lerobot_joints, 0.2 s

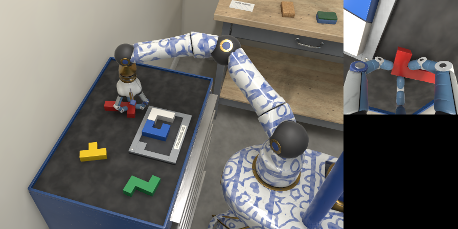R joints -136 -64 -112 71 -58 80 19, 621 -114 20, 0 -1 -100, 100 0 0, 35, tips 0 -26 132, 23 13 133, -22 12 133. Torso joints 574. Base. Camera 215 746 1053, 18 -63 -75, -96 -29 1
{"j1.pos": -136.4, "j2.pos": -63.9, "j3.pos": -112.4, "j4.pos": 70.9, "j5.pos": -57.9, "j6.pos": 79.7, "j7.pos": 19.1, "grip.pos": 25, "thumb_x.pos": 0.0, "thumb_y.pos": -26.0, "thumb_z.pos": 132.4, "index_x.pos": 22.6, "index_y.pos": 12.8, "index_z.pos": 132.6, "middle_x.pos": -21.8, "middle_y.pos": 12.1, "middle_z.pos": 132.7, "t1.pos": 574.3, "forward.pos": 0.0, "left.pos": 0.0, "turn_left.pos": 0.0}

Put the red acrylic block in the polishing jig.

{"j1.pos": -136.5, "j2.pos": -64.0, "j3.pos": -112.4, "j4.pos": 70.8, "j5.pos": -57.9, "j6.pos": 79.7, "j7.pos": 19.1, "grip.pos": 13, "thumb_x.pos": 0.0, "thumb_y.pos": -22.3, "thumb_z.pos": 132.4, "index_x.pos": 18.3, "index_y.pos": 10.4, "index_z.pos": 131.7, "middle_x.pos": -17.0, "middle_y.pos": 9.9, "middle_z.pos": 131.8, "t1.pos": 574.3, "forward.pos": 0.0, "left.pos": -0.1, "turn_left.pos": 0.0}
